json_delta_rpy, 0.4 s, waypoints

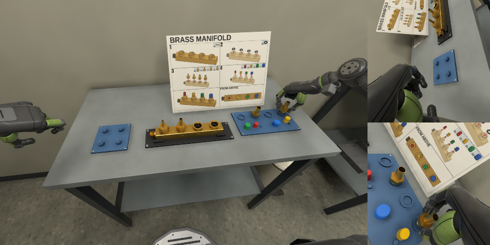R 518 -484 925, -1 1 -100, 86 52 0, 25, tips 15 26 124, 24 66 125, 6 66 125, -10 40 62, -21 39 56. L 389 325 1022, 32 19 -93, -50 86 1, 22, tips 17 -21 106, 17 -73 107, 6 -43 74, -10 -40 66, -21 -39 60. Base. Head -7 47. Camera 100 -11 1345, 67 -8 -74, -12 -99 0

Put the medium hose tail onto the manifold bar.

{"right": {"position": {"x": -7.5, "y": 43.3, "z": 57.7}, "rotation": {"roll": -0.4, "pitch": 0.1, "yaw": 6.5}, "grip": 0.10, "thumb": {"thumb_x": 1.7, "thumb_y": 17.1, "thumb_z": -4.6}, "index": {"index_x": -1.1, "index_y": -10.0, "index_z": -2.5}, "middle": {"middle_x": 0.0, "middle_y": -10.0, "middle_z": -3.0}, "ring": {"ring_x": 0.0, "ring_y": 1.0, "ring_z": -4.0}, "little": {"little_x": 0.0, "little_y": 0.5, "little_z": -3.0}}, "left": {"position": {"x": -0.2, "y": 0.2, "z": 0.0}, "rotation": {"roll": -0.1, "pitch": 0.0, "yaw": 0.0}, "thumb": {"thumb_x": -0.1, "thumb_y": 0.0, "thumb_z": -0.1}, "index": {"index_x": 0.2, "index_y": -0.2, "index_z": -0.1}, "middle": {"middle_x": 0.0, "middle_y": -0.1, "middle_z": -0.7}, "ring": {"ring_x": 0.0, "ring_y": 0.1, "ring_z": -0.1}, "little": {"little_x": 0.2, "little_y": 0.0, "little_z": 0.2}}, "base": {"forward": -0.1, "left": -0.2, "turn_left": 0.0}, "head": {"pan": -0.1, "tilt": 0.0}}
